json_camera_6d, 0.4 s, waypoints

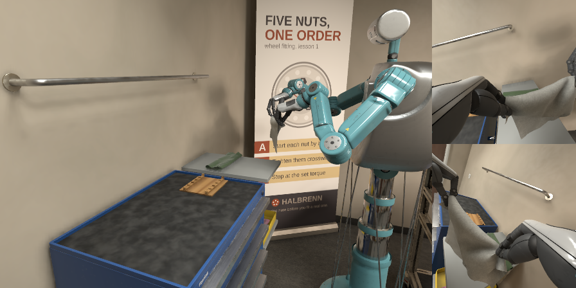R 319 -157 1530, -16 98 -7, -95 -18 -25, 0, tips 11 49 122, 20 47 124, 3 56 127. L 303 -102 1315, -7 71 70, 99 14 -4, 0, tips 15 -44 125, 22 -51 126, 3 -44 124. Base. Camera 1439, -1 -97 -24
{"right": {"position": [0.319, -0.157, 1.530], "rotation": [0.256, -0.022, -0.966, -0.953, -0.176, -0.249], "gripper": 0.000, "thumb": [0.011, 0.049, 0.122], "index": [0.020, 0.047, 0.124], "middle": [0.003, 0.056, 0.127]}, "left": {"position": [0.303, -0.102, 1.315], "rotation": [0.127, -0.690, 0.713, 0.989, 0.141, -0.040], "gripper": 0.000, "thumb": [0.015, -0.044, 0.125], "index": [0.022, -0.051, 0.126], "middle": [0.003, -0.044, 0.124]}, "base": [0.000, 0.000, 0.000]}

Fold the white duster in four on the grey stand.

{"right": {"position": [0.318, -0.157, 1.530], "rotation": [0.256, -0.022, -0.966, -0.952, -0.176, -0.249], "gripper": 0.000, "thumb": [0.016, 0.056, 0.120], "index": [0.020, 0.043, 0.122], "middle": [0.005, 0.049, 0.124]}, "left": {"position": [0.303, -0.102, 1.315], "rotation": [0.127, -0.690, 0.713, 0.989, 0.141, -0.040], "gripper": 0.000, "thumb": [0.018, -0.075, 0.111], "index": [0.018, -0.029, 0.116], "middle": [0.005, -0.038, 0.121]}, "base": [0.000, 0.000, 0.000]}
